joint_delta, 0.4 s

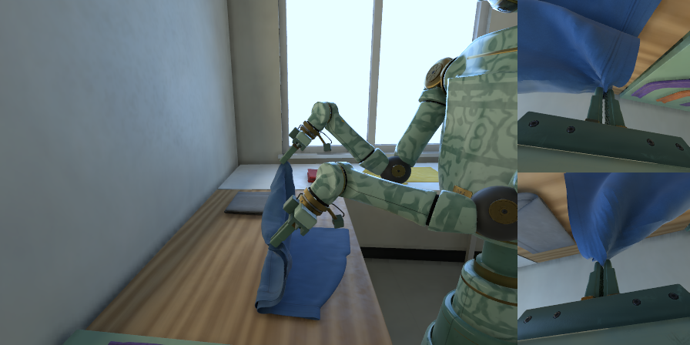R joints 28 -5 20 114 135 115 131, 533 -353 1073, 65 -14 -74, 22 97 1, 3. L joints 41 -2 -44 70 23 -75 54, 609 -4 952, 66 -14 -74, 22 98 1, 6. Torso joints 436. Base. Camera 680 636 1298, -5 -96 -26, -100 7 -5

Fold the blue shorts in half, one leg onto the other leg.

R500515516499516505488497 L503480495484486499511498 B504514500
